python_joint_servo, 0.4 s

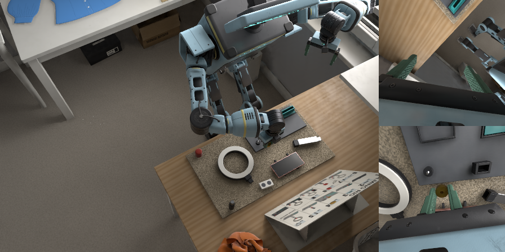R joints 110 31 -86 98 -99 90 -118, 517 -124 820, 1 0 -100, -10 100 0, 26. L joints 141 59 -78 132 -62 104 -162, 343 239 1040, 0 0 -100, -86 -50 0, 110. Torso joints 355. Base. Camera 1039 -736 2267, -47 20 -86, 47 88 -5
right.servo_j([1.926, 0.534, -1.502, 1.713, -1.734, 1.569, -2.066])
right.gripper.move(0.026)
left.servo_j([2.467, 1.029, -1.362, 2.310, -1.076, 1.811, -2.824])
left.gripper.move(0.110)
torso.move(0.355)
base.move(0.000, 0.000, 0.000)

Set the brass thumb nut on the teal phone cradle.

right.servo_j([1.992, 0.436, -1.516, 1.872, -1.668, 1.616, -2.342])
right.gripper.move(0.000)
left.servo_j([2.470, 1.028, -1.361, 2.309, -1.074, 1.813, -2.823])
torso.move(0.354)
